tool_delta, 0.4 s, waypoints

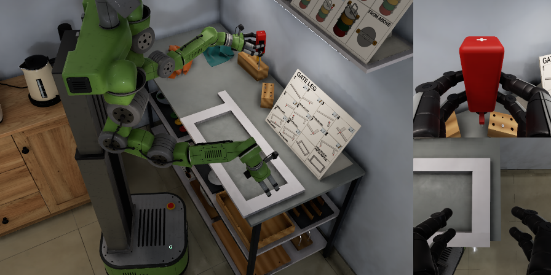R 213 1302 985, 33 93 18, 47 0 -88, 90, tips 18 -53 147, 18 53 146, -18 53 147, -18 -53 147. L 251 1185 1717, 97 24 7, 7 0 -100, 34, tips 19 24 144, 18 -26 145, -18 -26 145, -18 25 145. Base. Camera 1463, -1 73 68, 100 1 0

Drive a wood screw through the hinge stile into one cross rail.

R500500500500500500501t500500500i500500500m500500500r500500500 L504600532470500507485t500456472i500559453m500558453r500442454 B500500500
